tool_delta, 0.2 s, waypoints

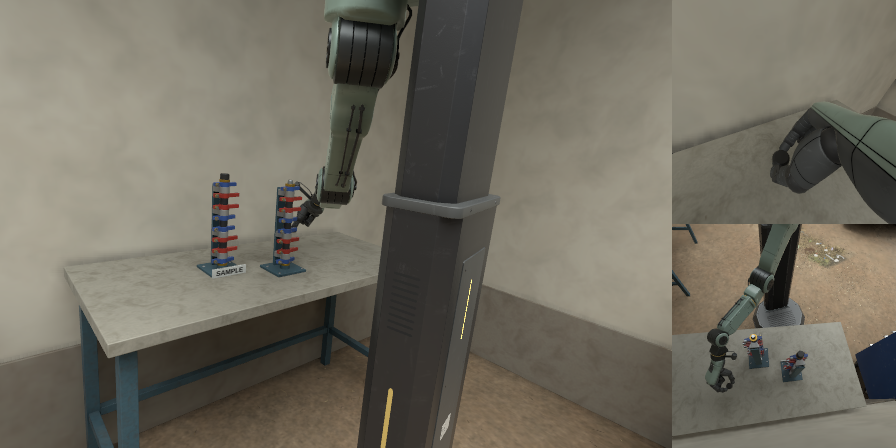R -140 357 1508, -50 87 4, 8 0 100, 13, tips 20 33 148, 21 78 150, 8 53 76, -14 51 67. Base. Camera 1205, 2 21 98, 100 -9 0

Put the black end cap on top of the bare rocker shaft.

R500500500500500500487t501506498i501494498m500500500r500500500 B500500500
